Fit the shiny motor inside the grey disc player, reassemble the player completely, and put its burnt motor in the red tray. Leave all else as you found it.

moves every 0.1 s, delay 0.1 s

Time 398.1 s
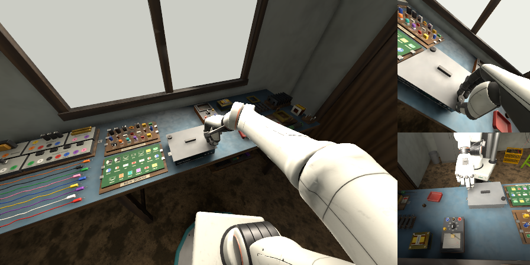C546 R514632362500600500464500593017t521544677i534582679m509583679r486557594l470556584e540535236 E504545

Rt502521494i498491497m499491496r500500496l501501496
R501501499500504500500r500500496l501501496
R501501499500512500500i498490497m500490496r500500496
R500501499500517500500r500501496l500501497
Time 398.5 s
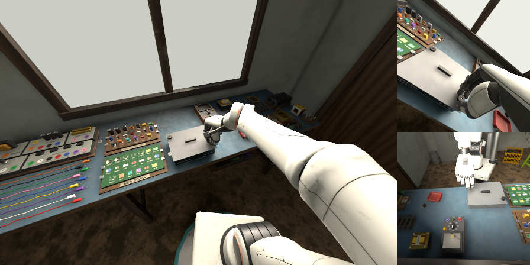C546 R514632362500600500466500594015t522547676i533582678m509584678r486557589l470557580e540535236 E504545

R500501499500518500500r500501496l500501497
R500501499500518500500
R500501499500518500500t505519494m499488495r500501496l500501497
R501501499500514500500
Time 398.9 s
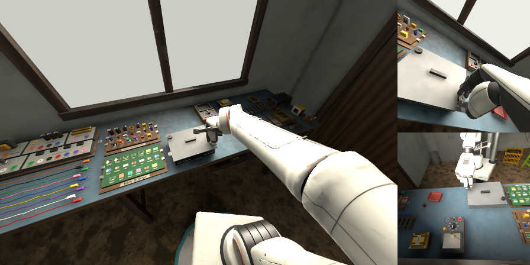C546 R514632362499600500492500600014t518548676i533580678m510585678r486558584l470558576e543535234 E504545

R501501499500507499500
Rt509518494i499493497r499502498l500501498
hold
hold
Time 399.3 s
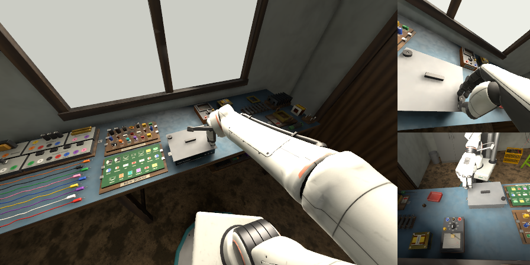C546 R514632362500600501505499600013t517548676i534580678m509585678r486559581l469559573e544535235 E504545

R501500500t505509498i499496499m499494497
R501499500t499500500i499500500m500500501r500499501l500499501
Rt500499500i499501500m500501500
Rt500499500i499502500m500502500
Rt501498500i500502500m500502500l501500500
R501498500t501498500i500502500m500503500
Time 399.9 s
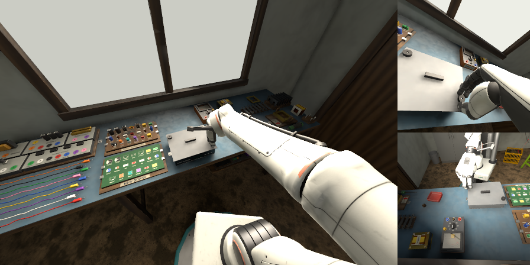C546 R514632362500600500505500600017t516546676i534582678m509587679r486559581l468559573e544535235 E504545

R502492500t502492500i500512500m500508499r500498503l501500502
R504485503500499500500t503494501i500513500r501496505l502496505
R514484511t503496501i500509500m500504500r500499508l501497507
R525489520500498500500i500502500r500500506l500499504
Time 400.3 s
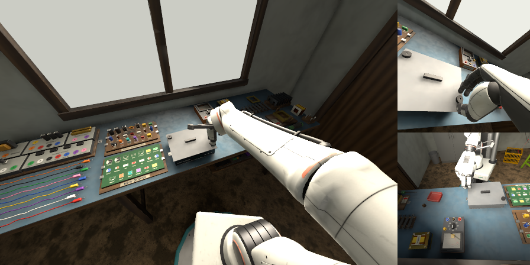C546 R514629363500600500505500600032t518540676i534592678m509594678r486557584l469558575e544536234 E504545

R534494527500496500500t502500500i500499500m500499500r500500504l500500502
R540497531500494500500r500500503l501499503
R543499533500493500500i500499500r500500503l501499504
R544500533501493499500
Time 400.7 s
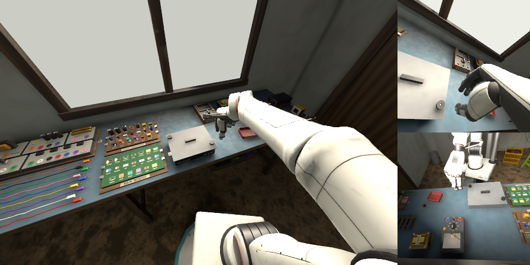C546 R528626374500600499498501600034t521539677i534594678m509594678r486556590l470555581e539534242 E504545

R543500533501493499500r500501502l500500502
R542500532501494499500
R543500533501494499500
R542500532501493499500
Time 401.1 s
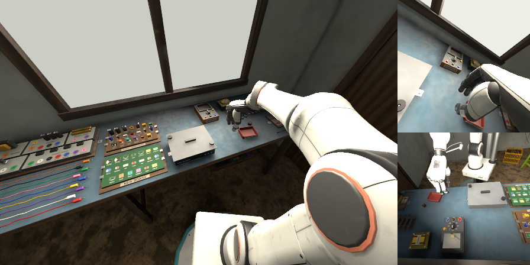C546 R546626388500600499488501599033t521539677i534594678m509594678r486557593l470555584e538532259 E504545

R541500532501493500500
R542500532501493500500
R542501532501493499500
R541503531501493499500
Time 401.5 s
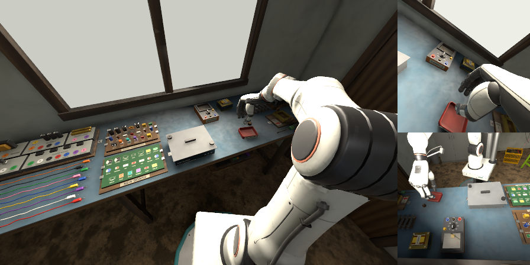C546 R564626403499600499476501597033t521539677i534594678m509594678r486557593l470555584e546535278 E504545

R538509529501494499500
R532515525501495500500
R523520518501497500500
R515523511502498499500
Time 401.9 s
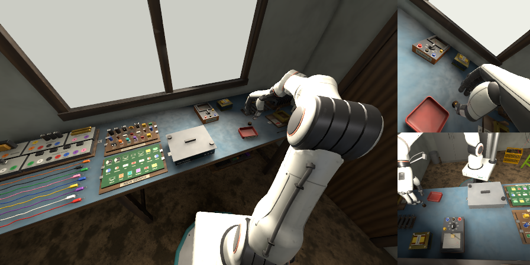C546 R581630416500600498467501594033t521539677i534594678m509594678r486557593l470555584e556543295 E504545

R507520505502499499500
R502515501501499500500
R500508499
hold
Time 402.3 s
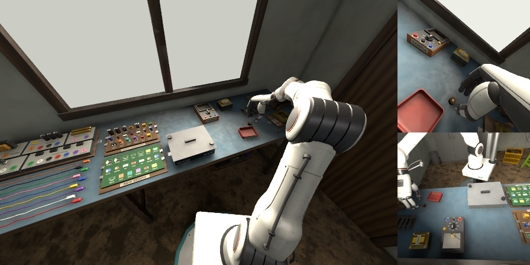C546 R585639420500600499464500593033t521539677i534594678m509594678r486557593l470555584e560547301 E504545

R499499499
hold
hold
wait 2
R499498499
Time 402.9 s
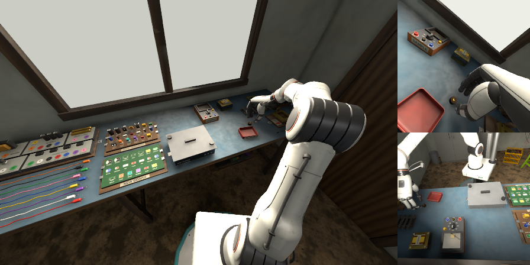C546 R585640419500600500464500593033t521539677i534594678m509594678r486557593l470555584e559547301 E504545

hold
hold
hold
R496504496
R492508493
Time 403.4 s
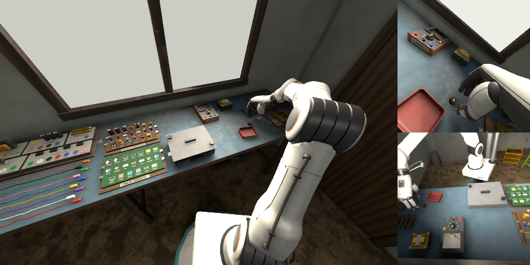C546 R585640419500600500464500593033t521539677i534594678m509594678r486557593l470555584e559547301 E504545

R492510494
R495511496
R498511498
R500509499
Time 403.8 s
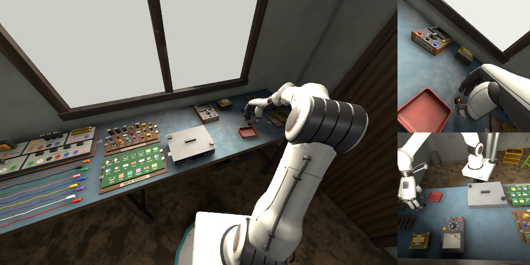C546 R582644417500600500464500593033t521539677i534594678m509594678r486557593l470555584e558546300 E504545

R500506499
R500504499
R500502499
hold
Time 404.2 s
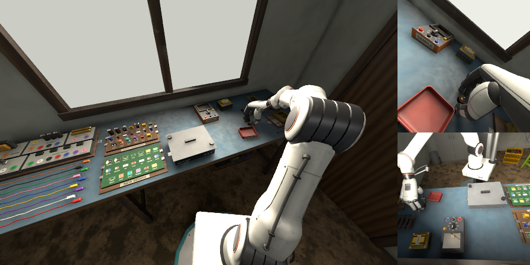C546 R582647417500600500464500593033t521539677i534594678m509594678r486557593l470555584e559547301 E504545

hold
Rt500505500i500496500m500495500
hold
Ri500496500m500495500
Rt500506500i500496500m500495500
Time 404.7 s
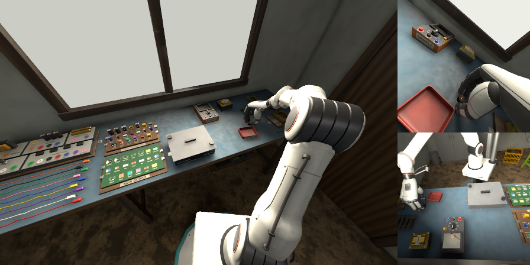C546 R582647417500600499464501593028t522540677i534590678m509589678r486557593l470555584e559547301 E504545

Rt500506499i500496500m500495500
Rt500507499i500496500m500495500
Rt500508499i500495500m500495500
Rm500495500
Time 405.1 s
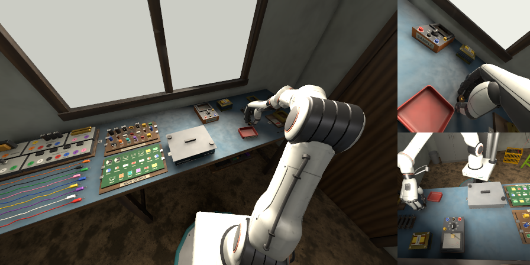C546 R582647417500600499464501593020t522543677i534585678m509584678r486557593l470555584e559547301 E504545

Rt500502499i500495500m500500499
Ri500495500m500501499
Ri500495500
Rt500507499i499500500m500497500
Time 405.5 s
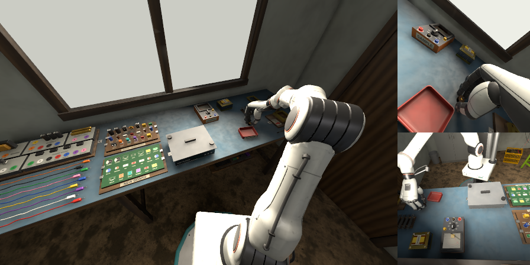C546 R582647417500600499464500593018t522543677i534580678m509584678r486557593l470555584e559547301 E504545

Rt501513498i499499499m500495499r499500497l501501498
Rt501517496i499497498m499493498r499500496l501501496
Ri499495498r500500496
Rt501516496i499494498m499492497r500500496l501501496
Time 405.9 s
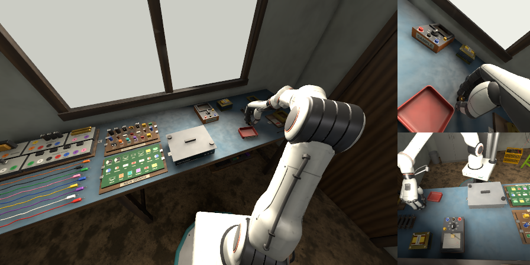C546 R582647417500600499464500593015t522545677i534581678m509582678r486557590l470556581e559547301 E504545

Rt501515496r500501496l501501496
Rr500501496
Rr500501496l500501497
R499497499500499500500
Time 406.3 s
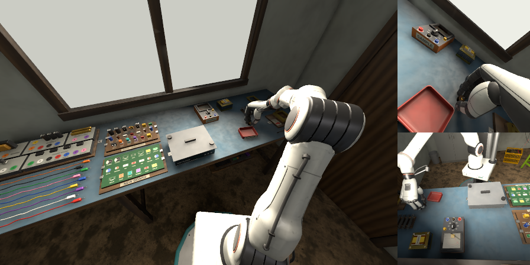C546 R582647417500600500464500593015t522545677i534580678m508582678r486558585l470557577e559547301 E504545

R499490499500497500500r500501496l500501497
R499483496501491500500
R497478491501483500500r499501497l500501497
R495479486500477500500
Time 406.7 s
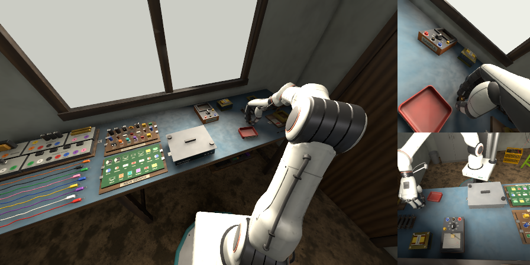C546 R581643416500600500455500589014t522546677i534580678m508582678r486559581l470558574e559547300 E504545

R492485482500474500500t500514496r499502498l500501499
R491491478499474500500
R491495476499474500500
R490498476499474501500
